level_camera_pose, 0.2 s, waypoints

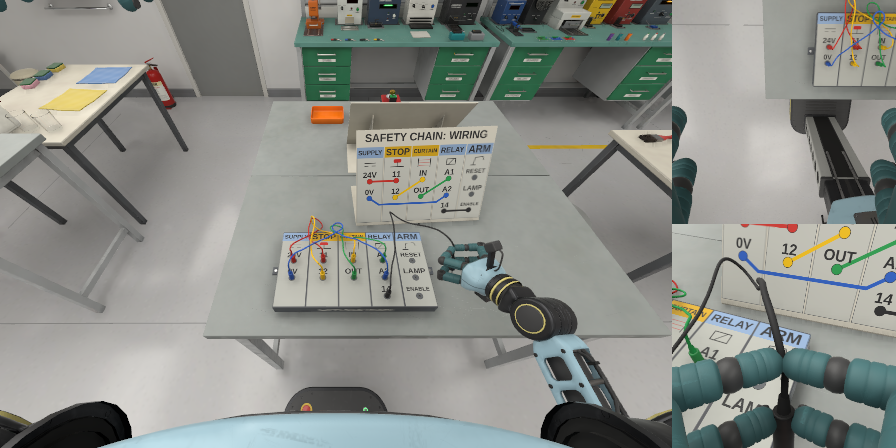R 272 517 310, -30 45 84, 94 0 34, 0, tips 19 -8 109, 19 7 108, -19 11 108, -19 -12 108. L -271 57 342, 0 100 0, 100 0 0, 112, tips 19 66 131, 19 -66 131, -19 -66 131, -19 66 131. Base. Head 0 53. Camera 1525, 0 80 61, 100 0 0
R568629327470545584594500534000t500500500i500500500m500500500r500500500 L432514335500600500600500500112t500500500i500500500m500500500r500500500 B500500500 E500500

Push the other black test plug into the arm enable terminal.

R558633322482515597598500518000t500506496i500491494m500492495r500509494
